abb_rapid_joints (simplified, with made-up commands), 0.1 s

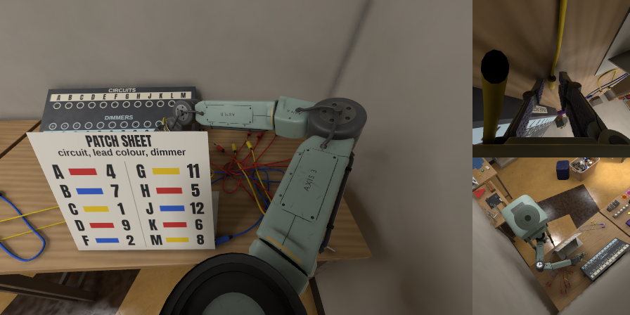R joints 41 105 -96 110 -52 44 168, 667 274 846, -5 66 -75, -91 28 31, 28. Torso joints 584. Base. Head -2 47. Camera 235 -3 1313, 68 -2 -73, -4 -100 0
MoveAbsJ [41.1,104.6,-96.3,110.4,-52.4,43.9,167.9], v10, fine, tool0;
g_MoveTo 27.5;
Set_torso [583.7];
Set_base [0.0,0.0,0.0];
Set_head [-2.0,47.0];

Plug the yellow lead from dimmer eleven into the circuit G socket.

MoveAbsJ [41.0,104.6,-96.5,110.4,-52.3,43.9,167.6], v20, fine, tool0;
g_MoveTo 27.8;
